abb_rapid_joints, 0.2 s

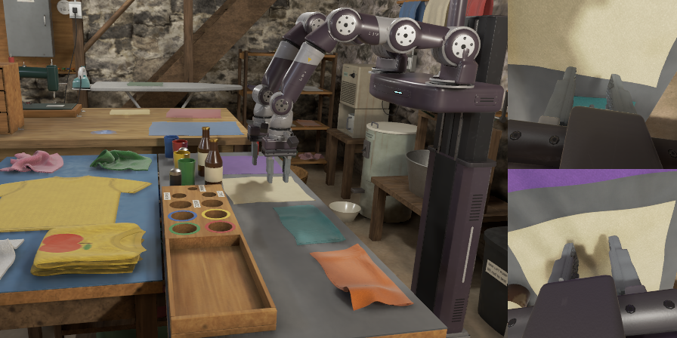R joints -10 78 -3 77 0 29 100, 535 -103 66, 0 0 -100, -100 0 0, 38. L joints -11 81 -11 82 0 29 -79, 531 96 67, 0 0 -100, -100 1 0, 38. Torso joints 844. Base. Camera 892 1399 486, -21 -94 -28, -98 21 3
T_ROB_R: MoveAbsJ [-10.2,77.7,-3.4,76.6,0.2,28.8,100.0], vmax, fine, tool0;
T_ROB_R: g_MoveTo 38.1;
T_ROB_L: MoveAbsJ [-11.3,81.2,-11.4,81.7,-0.3,28.6,-78.9], vmax, fine, tool0;
T_ROB_L: g_MoveTo 37.9;
Set_torso [844.0];
Set_base [0.0,0.0,0.0];

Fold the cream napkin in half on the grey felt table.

T_ROB_R: MoveAbsJ [-10.1,82.3,-4.1,71.2,-0.1,30.2,100.0], vmax, fine, tool0;
T_ROB_L: MoveAbsJ [-11.2,85.4,-11.7,76.3,-0.3,29.8,-78.9], vmax, fine, tool0;
Set_base [0.0,0.1,0.0];
